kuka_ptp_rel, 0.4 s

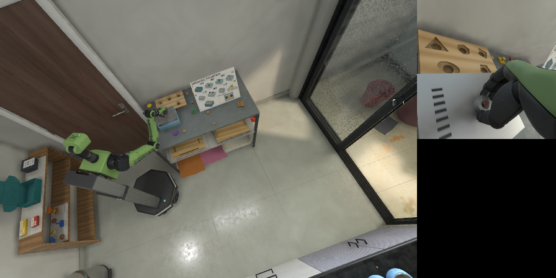R joints 42 11 101 -105 7, 618 -253 987, 3 -8 -100, 98 -21 4, 25, tips 15 27 124, 24 67 125, 6 67 125, -10 43 56. Torso joints 655. Base. Camera -193 -1074 2447, 38 22 -90, 20 -97 -16

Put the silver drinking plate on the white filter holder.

PTP_REL {A1 -1.25, A2 0.11, A3 -0.04, A4 1.14, A5 1.81}
GRIP(10.3)
